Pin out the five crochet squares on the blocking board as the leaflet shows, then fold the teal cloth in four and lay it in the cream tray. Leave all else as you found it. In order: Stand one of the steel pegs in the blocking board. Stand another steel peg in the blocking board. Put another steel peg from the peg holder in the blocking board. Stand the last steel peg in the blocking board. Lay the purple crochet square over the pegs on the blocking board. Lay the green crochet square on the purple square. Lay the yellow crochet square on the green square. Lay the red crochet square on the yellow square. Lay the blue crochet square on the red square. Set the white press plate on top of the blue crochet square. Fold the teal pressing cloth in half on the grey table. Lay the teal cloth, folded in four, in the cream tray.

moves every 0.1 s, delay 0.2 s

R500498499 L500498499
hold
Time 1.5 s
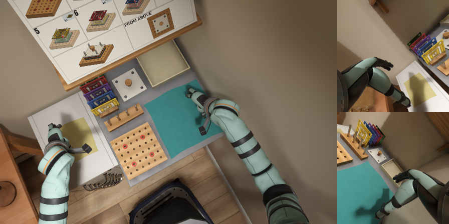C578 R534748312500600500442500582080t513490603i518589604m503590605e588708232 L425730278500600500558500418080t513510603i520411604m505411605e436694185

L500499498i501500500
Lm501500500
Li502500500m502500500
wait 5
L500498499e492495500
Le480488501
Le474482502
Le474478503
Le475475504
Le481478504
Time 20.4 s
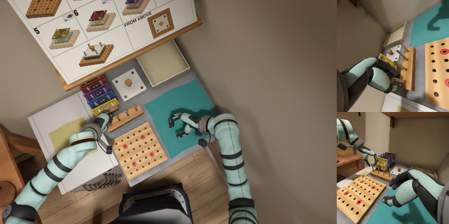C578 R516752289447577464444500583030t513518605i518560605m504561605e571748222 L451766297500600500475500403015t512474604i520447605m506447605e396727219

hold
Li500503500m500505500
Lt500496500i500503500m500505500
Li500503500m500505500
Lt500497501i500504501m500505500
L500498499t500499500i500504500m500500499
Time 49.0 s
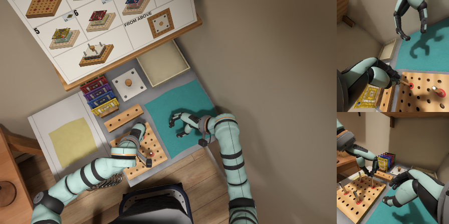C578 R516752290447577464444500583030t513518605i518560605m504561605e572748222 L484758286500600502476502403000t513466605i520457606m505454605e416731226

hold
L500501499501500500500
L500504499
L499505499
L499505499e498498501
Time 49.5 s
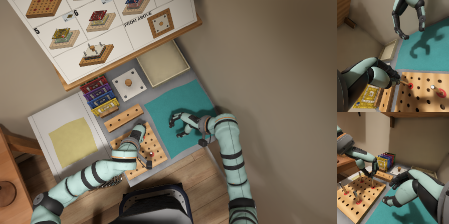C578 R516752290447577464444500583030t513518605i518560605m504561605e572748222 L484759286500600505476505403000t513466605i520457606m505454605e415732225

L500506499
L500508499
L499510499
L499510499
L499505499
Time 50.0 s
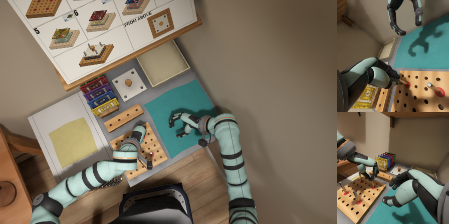C578 R516752290447577464444500583030t513518605i518560605m504561605e571748222 L484764286500600505476505403000t513466605i520457606m505454605e415733224

hold
hold
hold
Lt500496499i500501499m500502499
Lt500502500i500496500m501498500
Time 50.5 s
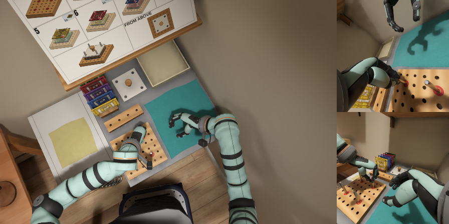C578 R516752289447577464444500583030t513518605i518560605m504561605e571748222 L484766286500600505476505403000t513465604i520458605m505455605e414733223

Lt500508500i501490501m501493500
Lt500510500m501492500
L500499499i501490500m500493500
Li499495499m500497500
Li499498499
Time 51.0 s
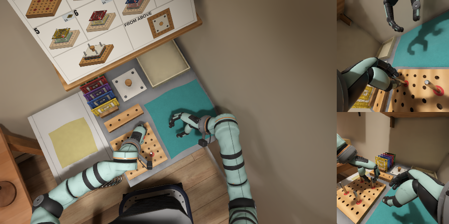C578 R516752290447577464444500583030t513518605i518560605m504561605e571748222 L484766286500600505476505403011t513472604i521449606m506448605e414733223

Li499500500
L500492499
L500480499
L491474499501498497500
L475477500501493491500
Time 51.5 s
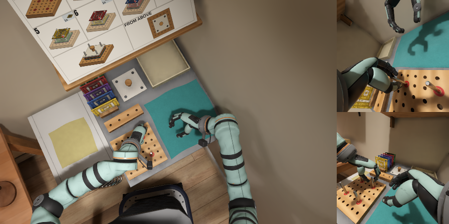C578 R516752289447577464444500583030t513518605i518560605m504561605e571748222 L484764286500600505476505403016t513475604i520446605m505446605e415733224

L461483501501489485500
L451490501501487481500e459501470
L446494502501485479500e458500463
L446496502501484478500e463500460
L447497505502484478500
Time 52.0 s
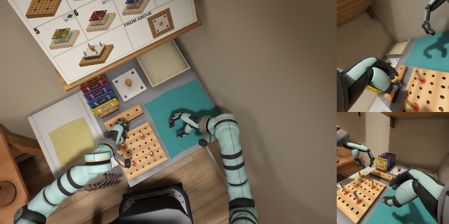C578 R516752289447577464444500583030t513518605i518560605m504561605e571748222 L467755287523597509496510401016t513475604i520446605m505446605e402733215

L448499510502485479500
L451503517502485479500
L456506524502486480500
L460509530501487482500
L464511534501488484500
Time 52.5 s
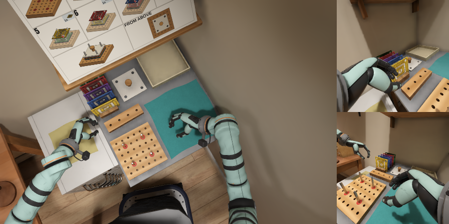C578 R516752289447577464444500583030t513518605i518560605m504561605e572748222 L442754291553582522525509404016t513475604i520446605m505446605e387732196

L471512537502489486500
L478513538501491489500
L487512536501494493500
L497510532501497497500
L502506522
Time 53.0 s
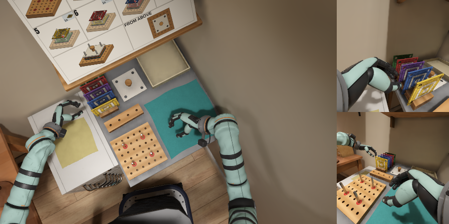C578 R515752289447577464444500583030t513518605i518560605m504561605e571748222 L423761313569563536546500411016t513475604i520446605m505446605e388731202

L502502509500499501500
hold
hold
hold
hold
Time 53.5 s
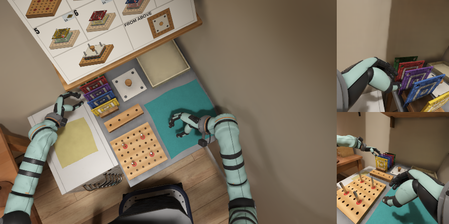C578 R516752290447577464444500583030t513518605i518560605m504561605e572748222 L423764321569561538548500412016t513475604i520446605m505446605e392729211

L501499500
L502499500
hold
hold
L501498499
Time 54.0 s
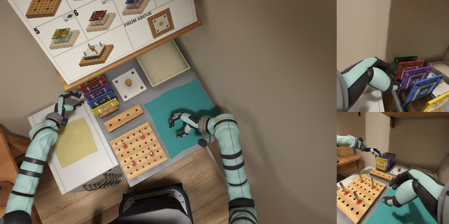C578 R516752290447577464444500583030t513518605i518560605m504561605e572748222 L424764321569562538548500412016t513475604i520446605m505446605e392729211

hold
L502499500
L507504502
L513509505
L515511506
L513509506
L507504503
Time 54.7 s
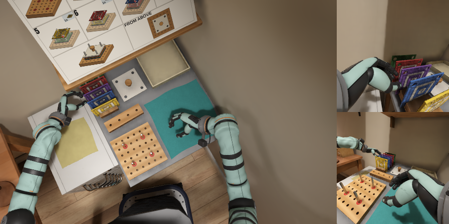C578 R515752289447577464444500583030t513518605i518560605m504561605e572748222 L427766322569561538548500412016t513475604i520446605m505446605e395730213

hold
L500499499
hold
Lt500498500i500503500m500502500
Lt500495500i500505500m500505500
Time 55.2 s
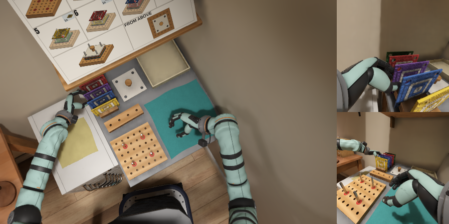C578 R516752289447577464444500583030t513518605i518560605m504561605e572748222 L430769324569562538548500412016t513475604i520446605m505446605e398731215

Li500505500
Lt499496500i500505500m500505500
Lt499496500i500505500m500505500
Lt500496500i500505500m500505500
Lt500496500i500506500m500505500
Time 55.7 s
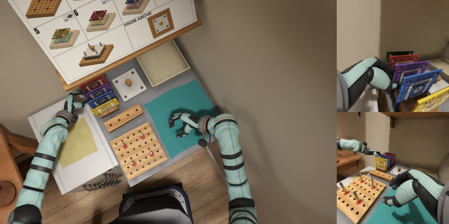C578 R516752289447577464444500583030t513518605i518560605m504561605e572748222 L430769324569562538548500412005t513470604i520452606m505452605e399731215

Lt500496499i499502499m500501499
Lt501490496i499504497m499504497
Lt502484493i498506496m499506496
L501496499t502484493i498507497m499507496
L500482498i498508497
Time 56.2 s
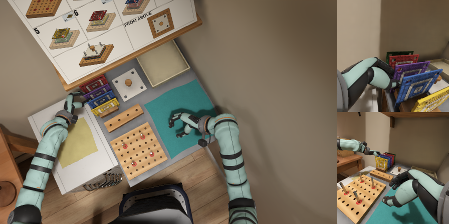C578 R516752289447577464444500583030t513518605i518560605m504561605e572748222 L430769324569562538548500412001t513468604i520455605m505454605e398731215

L500467498
L501458499
L501455499
L500454499
L502457497499500499500
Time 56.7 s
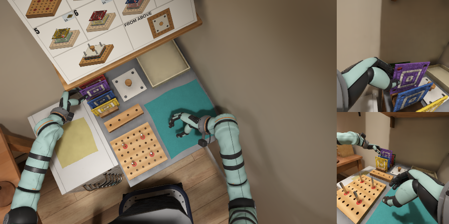C578 R516752289447577464444500583030t513518605i518560605m504561605e572748222 L430755324569562538548500413000t513467604i520455605m505455605e396730214

L509470488492500495500
L516485477484500491500
L520497471478500488500
L523505468476501487500
L524508466475501487500
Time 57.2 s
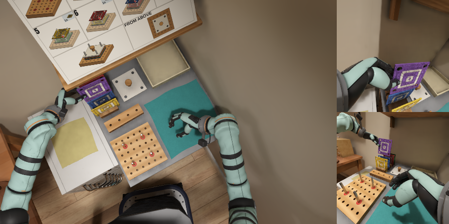C578 R516752290447577464444500583030t513518605i518560605m504561605e572748222 L434740319573561531549486414000t513467604i520455605m505455605e391726215

L523509466474501487500
L523509466475501487500
L523509466475501487500
L523511466475501486500
L524513466475501486500
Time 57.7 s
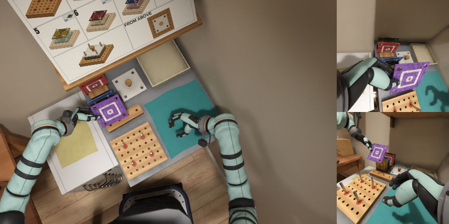C578 R516752289447577464444500583030t513518605i518560605m504561605e572748222 L447744301587549506539439431000t513467604i520455605m505455605e389724214

L524515466474501487500
L523516466474501487500
L523518465475501486500
L523520466476500487500
L520518471479500489500
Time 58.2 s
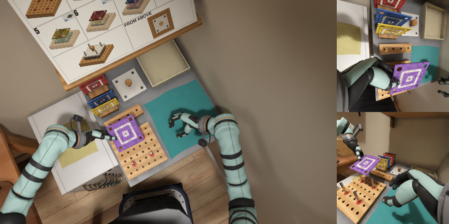C578 R516752289447577464444500583030t513518605i518560605m504561605e572748222 L462752280597520487516405472000t513467604i520455605m505455605e389726212

L515513478484500491500
L508506487492501495500
L503501495
L501499498499500500500
hold
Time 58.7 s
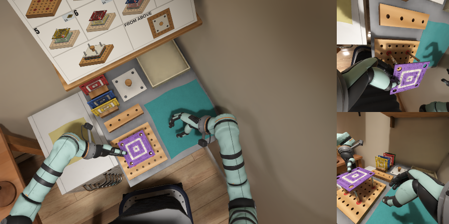C578 R516752289447577464444500583030t513518605i518560605m504561605e572748222 L470758269599500484500400500000t513467604i520455605m505455605e392731209

hold
Lt501486495i498509497
hold
hold
L499499499
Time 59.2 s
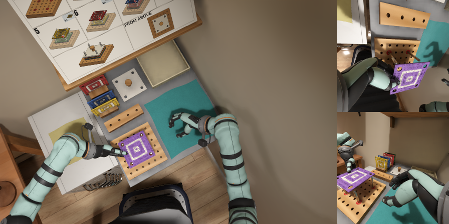C578 R516752289447577464444500583030t513518605i518560605m504561605e572748222 L470759269599500484500400501000t512468604i520455605m505455605e392731209

hold
hold
hold
L501502500499499502500
L501506501498498503500
L500508501499498503500
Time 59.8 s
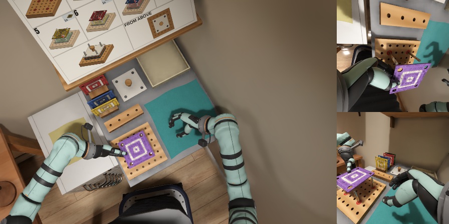C578 R516752289447577464444500583030t513518605i518560605m504561605e572748222 L470759269599500484500400500000t512468604i520456605m505455605e392731209

L500510500499499502500
L500511499499499502500
L500510499499499503500
L500508499496500508500
L500505499494500512500e502492514
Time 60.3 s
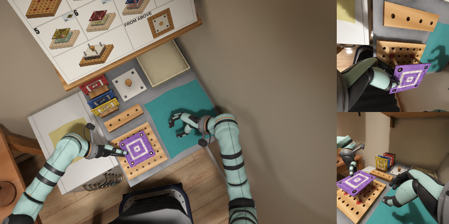C578 R516752289447577464444500583030t513518605i518560605m504561605e572748222 L470764270599504487504400503000t512468604i520456605m505455605e394732209

L501504499493500514500e503489517
L501504499492500516500e503487520
L500504500492500516500
L501504500492500515500
L501503499493500514500
